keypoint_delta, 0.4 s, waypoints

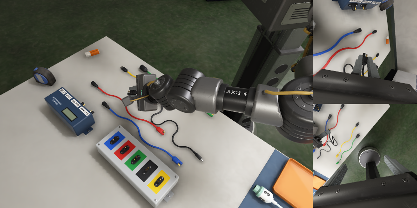R 33 323 726, 0 100 0, -22 0 98, 110. L -61 580 481, -50 67 55, -6 -66 75, 16. Camera 660, 3 80 60, 100 -3 0

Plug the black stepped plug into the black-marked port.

L520491456487507480499490513
